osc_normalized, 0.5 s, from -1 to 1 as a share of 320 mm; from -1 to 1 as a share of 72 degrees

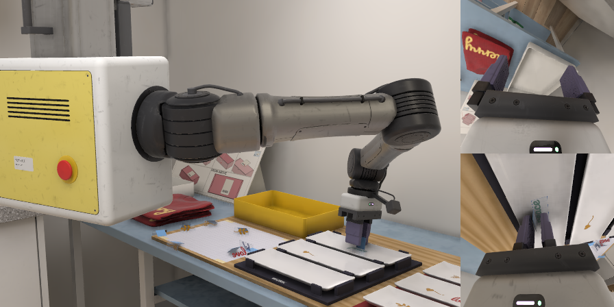R 506 -353 46, -15 5 -99, -94 30 16, 15. L 407 449 236, 0 0 -100, 0 100 0, 94. Base. Camera -752 -802 475, 83 53 -17, 53 -85 -1

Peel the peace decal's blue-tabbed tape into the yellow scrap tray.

[0.000, 0.000, 0.000, 0.000, 0.000, 0.000, 1.00, 0.000, 0.000, 0.000, 0.000, 0.000, 0.000, -1.00, 0.000, 0.000, 0.000]
